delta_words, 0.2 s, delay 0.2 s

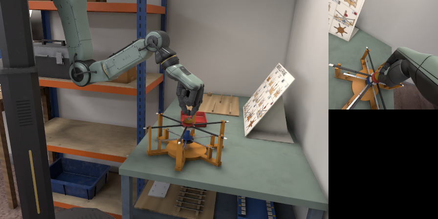R 96 308 910, 0 100 1, 87 0 -49, 0, tips 20 43 148, 22 70 150, 8 54 75, -14 51 67. Base. Camera 470, 1 32 95, 100 -3 0

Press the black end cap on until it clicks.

R down 1 tipaway 0 close 1t503507498i501492498m500500501r500501500 B500500500
